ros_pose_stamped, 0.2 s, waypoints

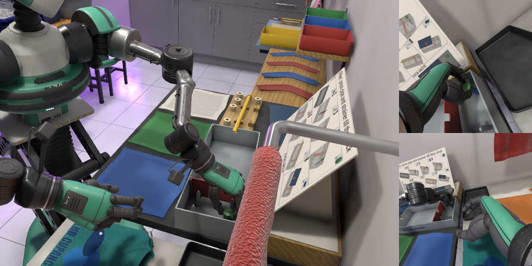R 566 -97 182, -11 78 -62, 99 14 0, 50, tips 15 14 125, 24 79 126, 6 79 125, -10 40 66, -21 39 60. L 693 106 70, 11 6 -99, -90 -42 -12, 17, tips 15 -31 124, 24 -62 125, 6 -62 125, -10 -43 56, -22 -41 51. Base. Camera 969 -353 664, -53 63 -57, 75 66 4
right_pose: {position: {x: 0.5663, y: -0.0968, z: 0.1818}, orientation: {x: -0.590, y: -0.679, z: -0.286, w: 0.331}}
right_gripper: {position: 0.0505}
right_thumb: {thumb_x: 0.0151, thumb_y: 0.0137, thumb_z: 0.1247}
right_index: {index_x: 0.0239, index_y: 0.0792, index_z: 0.1256}
right_middle: {middle_x: 0.0063, middle_y: 0.0791, middle_z: 0.1254}
right_ring: {ring_x: -0.0098, ring_y: 0.0403, ring_z: 0.0658}
right_little: {little_x: -0.0214, little_y: 0.0388, little_z: 0.0599}
left_pose: {position: {x: 0.6930, y: 0.1055, z: 0.0697}, orientation: {x: -0.842, y: 0.535, z: -0.031, w: 0.053}}
left_gripper: {position: 0.0167}
left_thumb: {thumb_x: 0.0147, thumb_y: -0.0306, thumb_z: 0.1243}
left_index: {index_x: 0.0237, index_y: -0.0620, index_z: 0.1252}
left_middle: {middle_x: 0.0064, middle_y: -0.0625, middle_z: 0.1247}
left_ring: {ring_x: -0.0099, ring_y: -0.0431, ring_z: 0.0558}
left_little: {little_x: -0.0217, little_y: -0.0415, little_z: 0.0512}
base: {forward: 0.0000, left: 0.0000, turn_left: 0.000}

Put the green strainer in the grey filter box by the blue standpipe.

right_pose: {position: {x: 0.5673, y: -0.0967, z: 0.1812}, orientation: {x: -0.590, y: -0.679, z: -0.285, w: 0.331}}
right_thumb: {thumb_x: 0.0148, thumb_y: 0.0135, thumb_z: 0.1244}
right_index: {index_x: 0.0231, index_y: 0.0792, index_z: 0.1260}
right_middle: {middle_x: 0.0065, middle_y: 0.0790, middle_z: 0.1255}
right_ring: {ring_x: -0.0098, ring_y: 0.0404, ring_z: 0.0658}
right_little: {little_x: -0.0212, little_y: 0.0388, little_z: 0.0600}
left_pose: {position: {x: 0.6932, y: 0.1053, z: 0.0623}, orientation: {x: -0.843, y: 0.535, z: -0.030, w: 0.049}}
left_gripper: {position: 0.0021}
left_thumb: {thumb_x: 0.0185, thumb_y: -0.0606, thumb_z: 0.1121}
left_index: {index_x: 0.0216, index_y: -0.0466, index_z: 0.1194}
left_middle: {middle_x: 0.0059, middle_y: -0.0501, middle_z: 0.1195}
left_ring: {ring_x: -0.0100, ring_y: -0.0433, ring_z: 0.0553}
left_little: {little_x: -0.0211, little_y: -0.0407, little_z: 0.0516}
